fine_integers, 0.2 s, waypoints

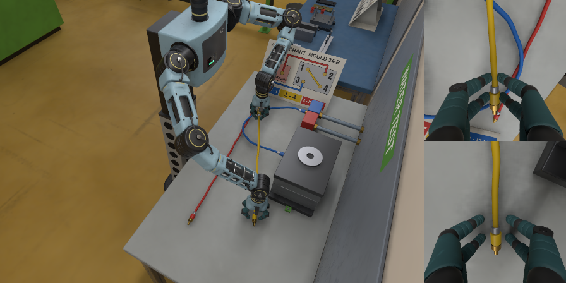R 491 -353 835, 0 0 -100, 94 34 0, 34, tips 19 -25 131, 19 25 131, -19 25 131, -19 -25 131. L 309 105 926, 0 0 -100, -94 -34 0, 5, tips 19 9 132, 19 -11 131, -19 -15 131, -19 13 130. Base. Camera 611 -926 1981, -31 56 -77, 88 47 -1
49076,-35333,83512,-18018,-25715,-70,3434,1896,-2538,13096,1857,2516,13065,-1857,2538,13107,-1857,-2516,13085,30923,10535,92564,25740,-17995,-56,452,1891,933,13174,1857,-1139,13145,-1857,-1511,13051,-1857,1310,13011,0,0,0

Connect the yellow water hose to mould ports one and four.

49079,-35341,83525,-18021,-25715,-71,2602,1896,-2038,13096,1857,2116,13065,-1857,2038,13107,-1857,-2116,13085,30904,10523,92529,25743,-17997,-58,0,1884,-2508,10714,1857,3433,9261,-1857,2847,9658,-1857,-2959,9618,46,79,4
